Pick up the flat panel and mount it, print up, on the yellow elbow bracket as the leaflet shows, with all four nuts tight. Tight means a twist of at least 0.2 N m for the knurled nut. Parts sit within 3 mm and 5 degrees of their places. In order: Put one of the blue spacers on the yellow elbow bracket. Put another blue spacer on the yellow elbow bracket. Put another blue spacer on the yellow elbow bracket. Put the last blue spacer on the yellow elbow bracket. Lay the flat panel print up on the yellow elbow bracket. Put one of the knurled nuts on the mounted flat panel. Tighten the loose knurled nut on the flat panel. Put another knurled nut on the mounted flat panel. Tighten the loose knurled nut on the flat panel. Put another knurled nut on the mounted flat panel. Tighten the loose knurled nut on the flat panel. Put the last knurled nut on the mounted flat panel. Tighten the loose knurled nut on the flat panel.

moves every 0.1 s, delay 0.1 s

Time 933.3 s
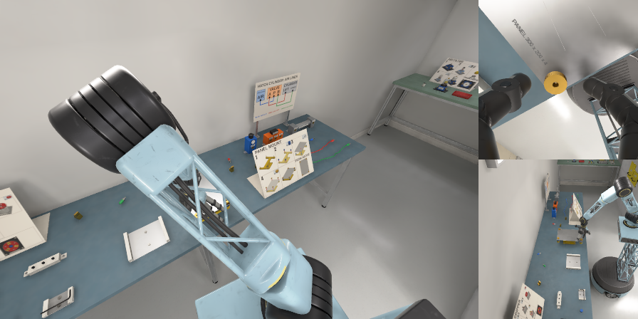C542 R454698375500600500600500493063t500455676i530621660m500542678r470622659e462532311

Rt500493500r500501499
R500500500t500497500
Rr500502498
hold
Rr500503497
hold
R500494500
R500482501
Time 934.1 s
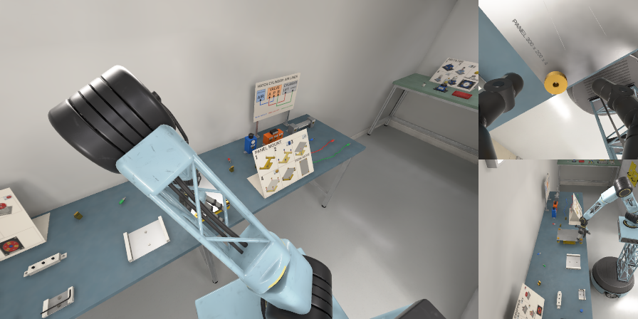C542 R454697375500600500600500493080t500447676i530624657m500550678r470622659e463532311

R500468503503498501500
R499456506507495502500
R498449512513491503500
R496447518520487504500
R495449522525484504500
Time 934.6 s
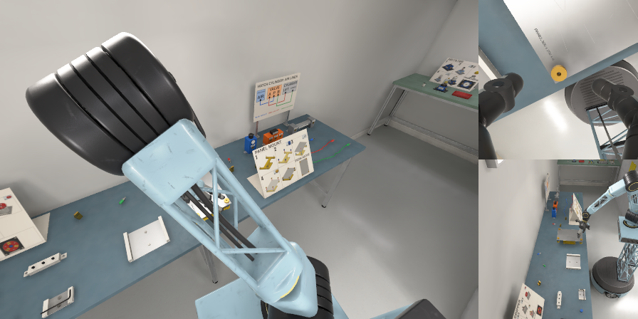C542 R453677379496599513600504502080t500447676i530624657m500550678r470622659e473522300

R495451523526484503500
R495457521524486501500
R495467516520490500500
R496478511514493500500
hold
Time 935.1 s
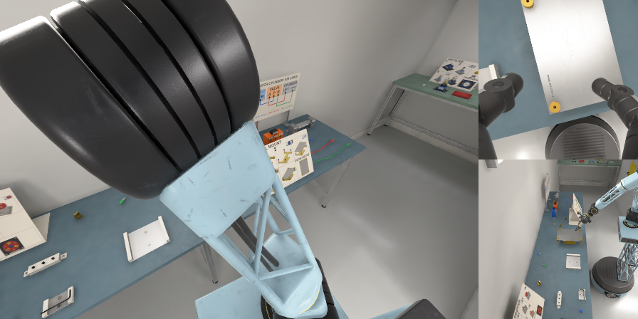C542 R450656390485587547596502528080t500447676i530624657m500550678r470622659e490511285

R500497503503500500500
R500500501
hold
hold
hold
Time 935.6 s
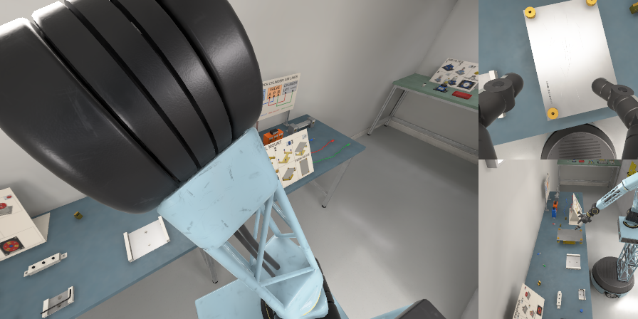C542 R450654391484585551596500529080t500447676i530624657m500550678r470622659e490511282

hold
hold
hold
hold
hold
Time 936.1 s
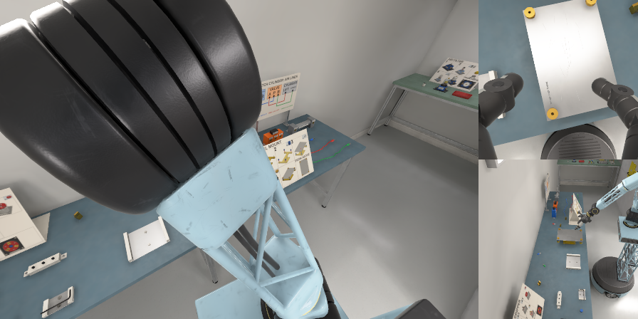C542 R450654391484585551596500529080t500447676i530624657m500550678r470622659e490511282

hold
hold
hold
hold
hold
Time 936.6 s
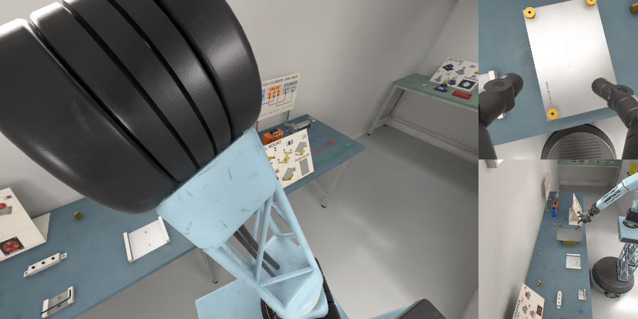C542 R450654391484585551596500529080t500447676i530624657m500550678r470622659e490511282

done
